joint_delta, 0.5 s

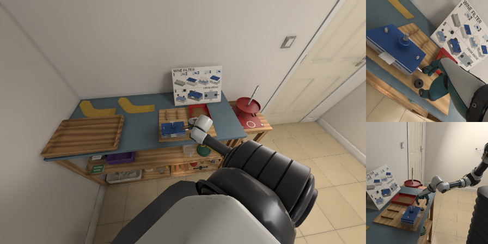R joints -16 35 111 9 -63 44, 376 -416 876, 0 0 -100, 90 -44 0, 46, tips 15 16 124, 23 77 125, 6 77 125, -10 40 66, -22 39 60. Torso joints 440. Base. Head -41 50. Camera 49 -56 1539, 49 -42 -77, -65 -76 0

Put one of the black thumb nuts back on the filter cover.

R512459448477539472496t500501500i500499500m500499500r500500500l501500500 B500500500
